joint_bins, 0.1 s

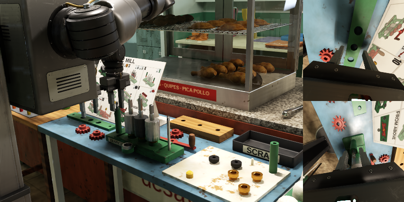R joints 101 -16 -115 92 -61 10 109, 419 84 136, 0 0 -100, 100 -3 0, 34. L joints 88 44 -118 104 -62 -8 58, 473 330 47, 0 0 -100, 100 0 0, 57. Torso joints 803. Base. Camera -442 -908 557, 69 65 -30, 67 -74 -5

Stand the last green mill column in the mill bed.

134 135 133 136 125 131 128 97 128 128 128 128 128 128 128 132 128 128 128 128
